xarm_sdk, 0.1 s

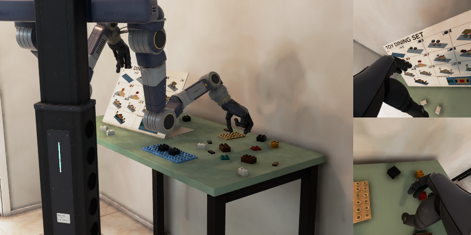R 459 -458 824, 14 2 -99, 12 -99 0, 42, tips 15 18 124, 24 76 125, 6 75 125, -10 41 66, -21 39 59. L 500 45 1051, 0 0 -100, -100 0 0, 96, tips 15 12 123, 21 -106 124, 4 -106 125, -13 -107 122, -28 -104 102. Base. Camera -1653 -814 1413, 93 27 -24, 28 -96 -1
right.set_servo_cartesian([459.5, -458.3, 823.7, -179.8, -8.3, 7.0])
right.set_gripper_position(375)
right.move_thumb(14.8, 18.3, 124.2)
right.move_index(23.9, 75.7, 125.5)
right.move_middle(6.1, 75.5, 125.4)
right.move_ring(-9.8, 40.7, 66.3)
right.move_little(-20.9, 39.1, 59.5)
left.set_servo_cartesian([500.1, 44.7, 1051.2, -179.8, -0.2, -90.0])
left.set_gripper_position(850)
left.move_thumb(15.0, 12.0, 123.1)
left.move_index(21.1, -105.7, 124.2)
left.move_middle(4.0, -106.2, 125.3)
left.move_ring(-12.6, -106.9, 121.5)
left.move_little(-28.2, -104.4, 102.2)
base.move(0.0, 0.0, 0.0)

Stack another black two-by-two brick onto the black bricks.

right.set_servo_cartesian([496.5, -496.1, 820.7, -180.4, -10.0, -1.4])
right.move_thumb(14.9, 17.8, 124.1)
right.move_index(23.8, 75.8, 125.5)
right.move_middle(6.1, 75.6, 125.4)
right.move_ring(-9.8, 40.7, 66.5)
right.move_little(-21.3, 39.1, 58.8)
left.set_servo_cartesian([500.2, 44.8, 1051.1, -179.8, -0.2, -90.0])
base.move(0.2, 0.1, 0.0)
